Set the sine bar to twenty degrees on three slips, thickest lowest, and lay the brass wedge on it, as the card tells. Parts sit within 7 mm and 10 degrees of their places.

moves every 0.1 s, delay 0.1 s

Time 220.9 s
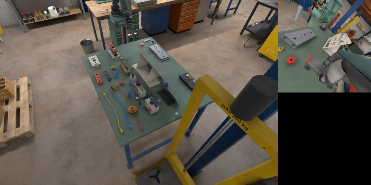C551 R483761710500600500542500409019t514529624i520563625m504564625e441653798

B449500501
B455500501
B461500500
B466500500
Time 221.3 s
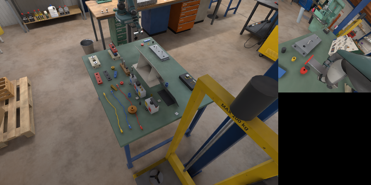C551 R500761719500600500542500409019t514529624i520563625m504564625e455653805

B472500500
B478500500
B484500500
B491500500
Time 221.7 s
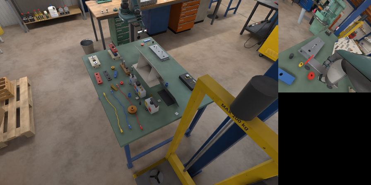C551 R511761725500600500542500409019t514529624i520563625m504564625e466653811

hold
B497500497
B494500494
B489500489
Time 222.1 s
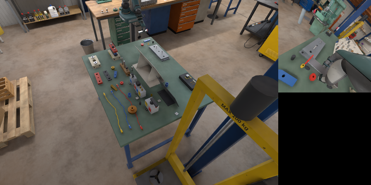C551 R513761725501600501542500409019t514529624i520563625m504564625e468653813

B484500486
B480500482
B476500478
R499497501 B473500474
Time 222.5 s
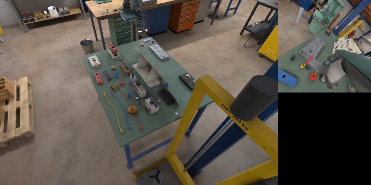C551 R513761727500600500539500408019t514529624i520563625m504564625e472653815

B469501471
B465501467
B461501464
B457501462
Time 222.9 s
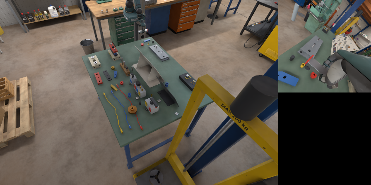C551 R513761729501600500529500404019t514529624i520563625m504564625e482653822

B454502458
B450502454
R499498500 B447502452
B444502450
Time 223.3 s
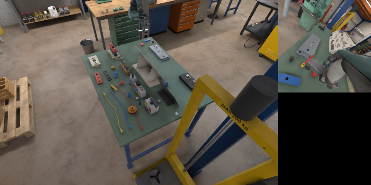C551 R514761731500600500519500402019t514529624i520563625m504564625e492653827

B442503446
B439503444
B436503443
B434504441
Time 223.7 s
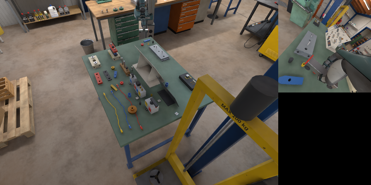C551 R516761735500600500503500400019t514529624i520563625m504564625e509653832

B431504437
B429504437
B428504436
B426505433
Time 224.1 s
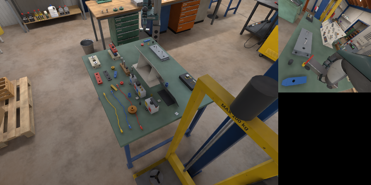C551 R521761739501600500483500401019t514529624i520563625m504564625e535653836

B425505432
B424505432
B423505431
B422506430
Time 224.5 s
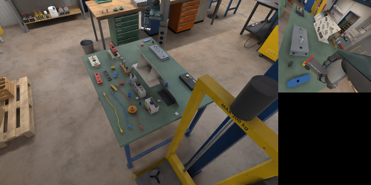C551 R524761742501600500466500406019t514529624i520563625m504564625e553653835

B422506430
B421506431
B421505432
Rt504528489 B421505431
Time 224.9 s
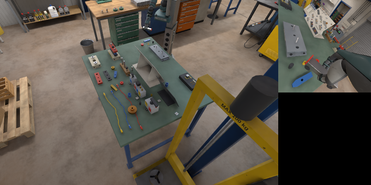C551 R529761744501600500445500416019t514529624i520563625m504564625e582653827

B422506429
B422506429
B423506432
B424505435
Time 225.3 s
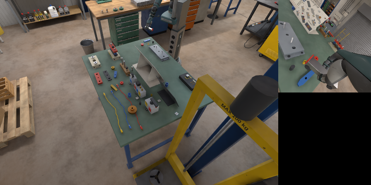C551 R534761746500600500431500428019t515529624i520563625m504563625e599653819

B426505435
B427505436
B429505436
B431505439
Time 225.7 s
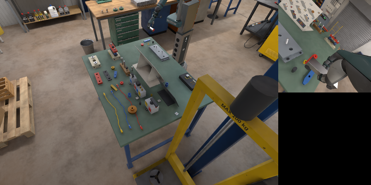C551 R540761746500600500418500443019t515529624i520563625m504563625e617653805

B433505441
B435504445
B438504448
B441503450
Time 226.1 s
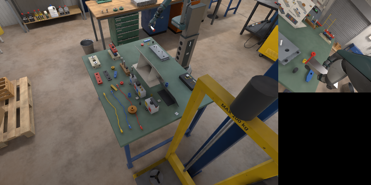C551 R545761745500600500408500461019t515529624i520563625m504563625e634653785

B443503452
Rt502528489 B446503456
B450503458
B453502462
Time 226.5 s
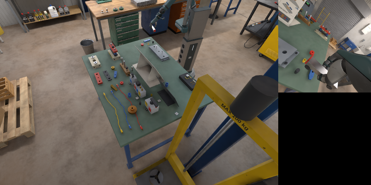C551 R548761744500600500404500474019t515529624i520563625m504563625e641653774

B456502466
B460501468
B464501471
B467501475
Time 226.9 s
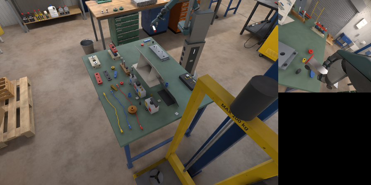C551 R551761742500600500401500487019t515529624i520563625m504563625e648653759

B471501477
R501497499 B475500482
R501497499 B479500485
B483500487
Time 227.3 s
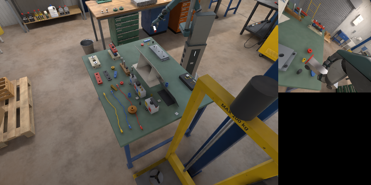C551 R553761740500600500400500494019t515529624i520563625m504563625e650653751

B487500489
B491500493
B495500495
hold
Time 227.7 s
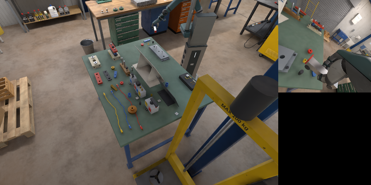C551 R553761739500600500400500496019t515529624i520563625m504563625e651653747

hold
hold
hold
hold
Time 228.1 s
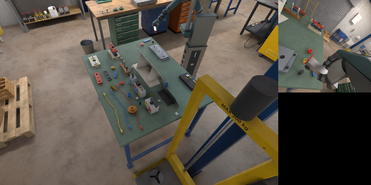C551 R553761739500600499400500496019t515529624i520563625m504563625e651653747

hold
hold
hold
Rt501528490
B497500501
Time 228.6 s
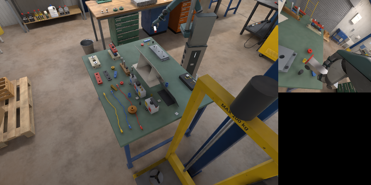C551 R553761740500600499400500497019t515529624i520563625m504563625e651653747

B493500503
B487500507
B481500511
B475500514
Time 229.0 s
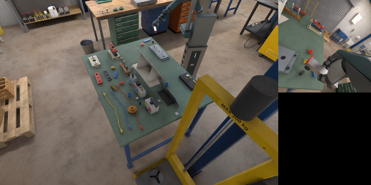C551 R554761737500600499400500496019t514529624i520563625m504564625e651653745

B470499516
B465499519
B460499520
B455499521
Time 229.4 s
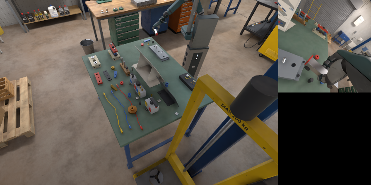C551 R555761719500600499400500492019t514529625i520563625m504564625e652653731

R501497499 B451499523
B447498525
B443498526
B438498527
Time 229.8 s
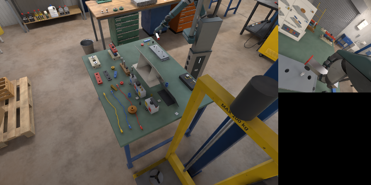C551 R558761690500600499401500486019t514529625i520563625m504564625e655653708

B435498527
Rt503529489 B433498529
B430498530
B428497531
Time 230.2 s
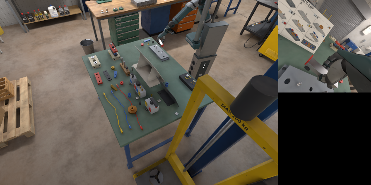C551 R566761653500600499402500478019t514529625i520563625m504564625e661653679

B426497532
B424497531
B423498530
B423497531
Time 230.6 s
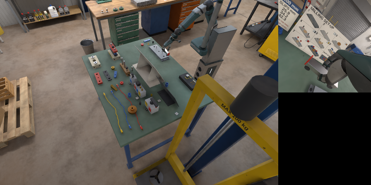C551 R579761610500600500405500469019t514529624i520563625m504564625e670653645

B423497533
B423497532
B423498530
B424498531
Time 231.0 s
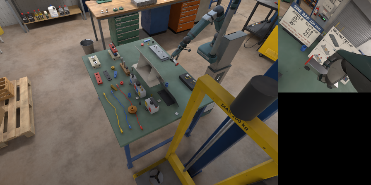C551 R596761567501600500408500460019t514529624i520563625m504564625e684653611

B426497532
B428497532
B430498528
B433498526
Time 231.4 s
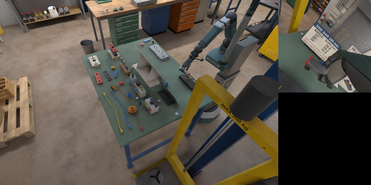C551 R617761527501600500413500451019t514529624i520563625m504564625e700653579

B436498527
B439498526
Rt504529489 B443498523
B447498522
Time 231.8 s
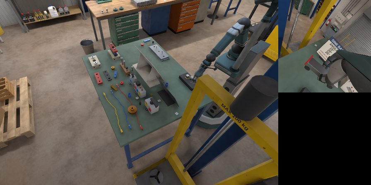C551 R638761495501600500417500444019t514529624i520563625m504564625e716653553

B451499520
B456499517
R500498501 B460499516
B465499515
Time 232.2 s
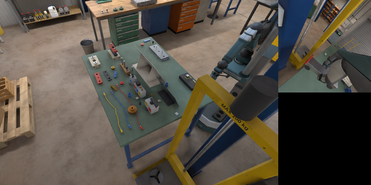C551 R657761469500600500421500439019t514529625i520563625m504563625e733653531

B470499512
B476499509
B481499506
B487500504
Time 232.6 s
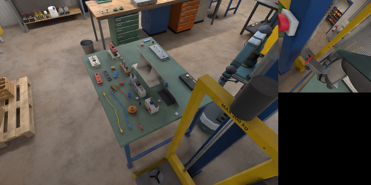C551 R667761457500600500423500436019t515529625i520563625m504563625e740653523

B493500503
hold
hold
hold
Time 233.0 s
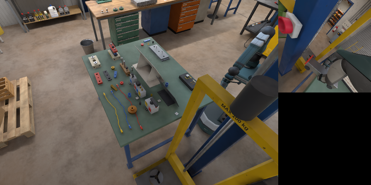C551 R670761454501600500423500436019t514529625i520563625m504563625e742653520

hold
R492499513501501501500 B500500500
R483501527502502502500
R476501539503503503500
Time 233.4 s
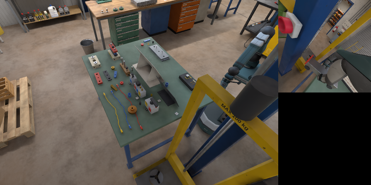C551 R668762457500600501423500437019t515529625i520563625m504563625e741653521

R473501546503504504500
R473500551504504504500
R474500553504504504500
R476499554505504504500
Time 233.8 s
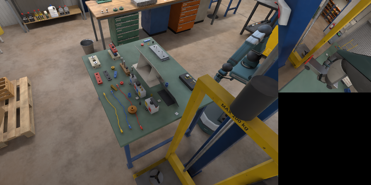C551 R657763476495600506419499441019t515529625i520563625m504563625e738653527

R477498555505504504500
R478498556505504503500
R479499556505505503500
R480502556505505503500
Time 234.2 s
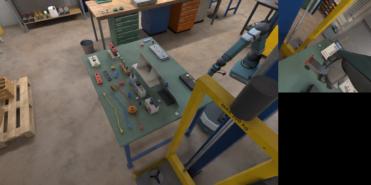C551 R647763498490599513416499446019t515529625i520563625m504563625e736652534

R482505557506504503500
R485509556506504503500
R488512553506504502500
R492512544505503502500
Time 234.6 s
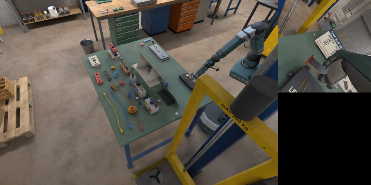C551 R641766518488597520413499451019t515529625i520563625m504563625e733653538

R495509532504502502500
R498504518
hold
hold
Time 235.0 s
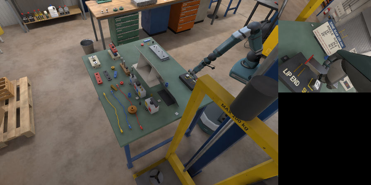C551 R638771532486596525411500454019t515529625i520563625m504563625e729655542

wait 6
R501497501
hold
hold
hold
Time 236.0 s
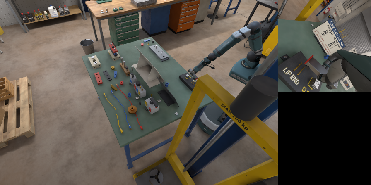C551 R638771532486596526411500454019t515529625i520563625m504563625e730655542

R499512501
R498525503
R498531503
R499525502500500500500t501529489
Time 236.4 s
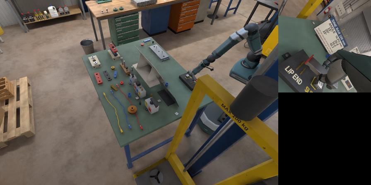C551 R638778533487596526411500454019t515529625i520563625m504563625e726658542

R501518501
R501512501500500500500
R500506500
hold
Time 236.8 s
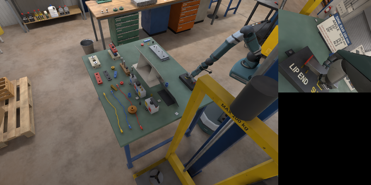C551 R637786533487596526411500454019t514529625i520563625m504563625e719662541

hold
R501500500t501522493i501485495m500493497
Rt500508498i500495498m500497499
R501500500t500499500i500501500m500501500
Rt500497500i499503500m500503500
Rt500495500i499505500m500505500
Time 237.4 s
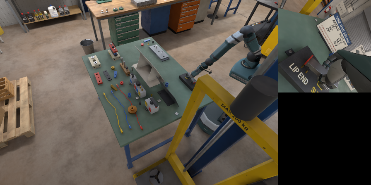C551 R637786533487596526411500454022t514527625i520564625m503565625e719663541

Rt500487500i500513500m500511500
Rt501489500i501511500m501511500
Rt501494500i501507500m501507500
hold
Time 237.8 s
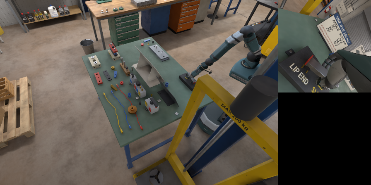C551 R637786533487596526411500454044t515517625i520576625m504575625e719663541

hold
R500498500
R500486499
R500472495
R499466482499497500500
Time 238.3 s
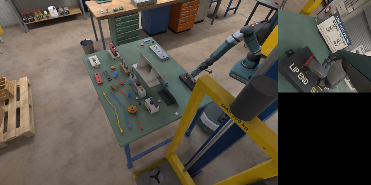C551 R637784533487596526411500454045t515517625i521576625m504576625e720662542

R497468468499494500500
R495475456499492499500
R495481449499492499500
R496484446499492499500
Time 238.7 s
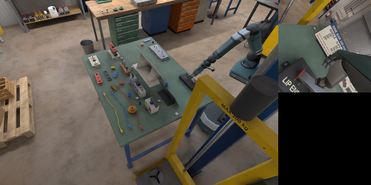C551 R636770518485596524416500446045t515517625i521576625m504576625e728657537

R497485448499492499500
R497488457499493500500
R498491468499495500500
R499495482
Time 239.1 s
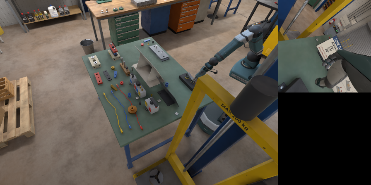C551 R634765501484596521421500438045t515517625i521576625m504576625e728658532

hold
R501500498
hold
hold
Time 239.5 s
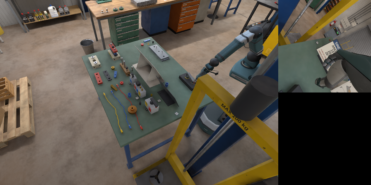C551 R634764496484597520423500437045t515517625i521576625m504576625e728658531

hold
B501500499
B504500499
B508500498
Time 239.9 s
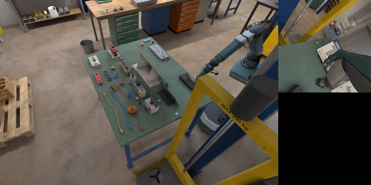C551 R634764497484597520422500437045t515517625i521576625m504576625e728658531

B512500498
B516500497
B521500496
B525500495
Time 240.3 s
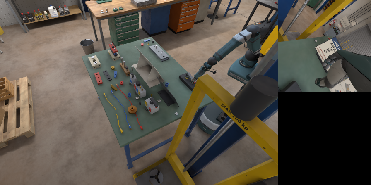C551 R630764502484596521422500438045t515517625i521576625m504576625e725658534

B529500494
B533500493
B538500492
B541500491
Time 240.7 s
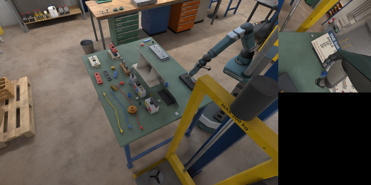C551 R619764516484596521421500439045t515517625i521576625m504576625e714658547

B545500490
B548499489
B552499489
B554499490
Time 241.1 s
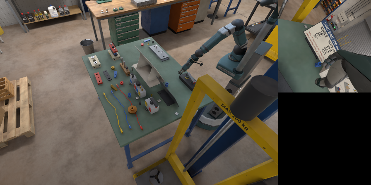C551 R607764533485596521419500442045t515517625i521576625m504576625e704658560

B558500490
B560499488
B564499486
B566499486
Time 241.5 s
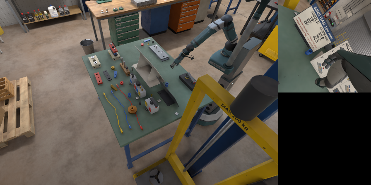C551 R590764557485596522417500444045t515517625i521576625m504576625e689658580

B568499487
B569499485
B572499485
B574499485
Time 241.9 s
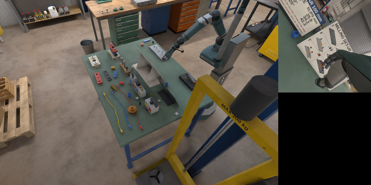C551 R572764587486597522415500448045t515517625i521576625m504576625e672658605

B575499484
B576499484
B577499484
B578499484
